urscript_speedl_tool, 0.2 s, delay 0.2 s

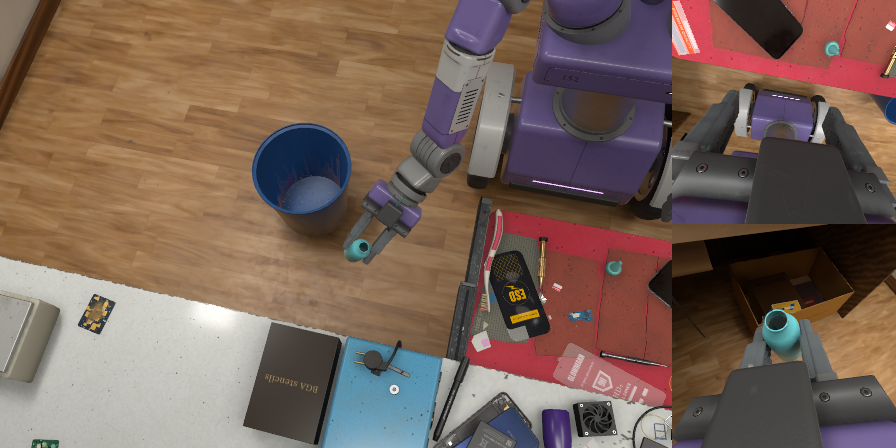R -55 1049 339, -62 53 -58, -78 -33 54, 34. L 464 894 322, 0 100 0, -97 0 24, 94. Camera 1762, -9 93 35, 100 9 0

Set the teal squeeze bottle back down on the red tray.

speedl(in_tool([0.148, -0.177, -0.065, 0.42, 0.01, 0.21]), a=5) # right
rq_move(167) # right
speedl(in_tool([0.000, 0.000, 0.000, 0.00, 0.00, 0.00]), a=5) # left
rq_move(0) # left
